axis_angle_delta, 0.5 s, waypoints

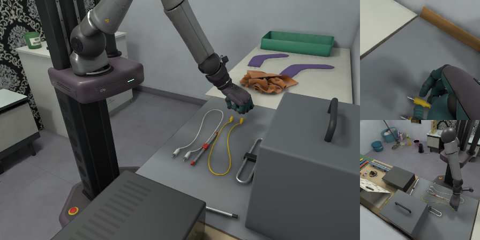R 470 355 38, -8 21 -97, 95 32 -1, 6, tips 17 32 106, 18 62 107, 6 43 74, -10 40 66, -21 39 60. Base. Camera 899 -424 522, -59 62 -52, 73 69 -2

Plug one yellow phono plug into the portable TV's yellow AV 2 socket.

position: 2.2 -1.0 -3.6; rotation: 0.03 -0.21 0.98 4.3; gripper: 0.6; thumb: 0.0 0.0 0.0; index: 0.0 0.0 0.0; middle: 0.0 0.0 0.0; ring: 0.0 0.0 0.0; little: 0.0 0.0 -0.1
base: 0.0 0.0 0.0
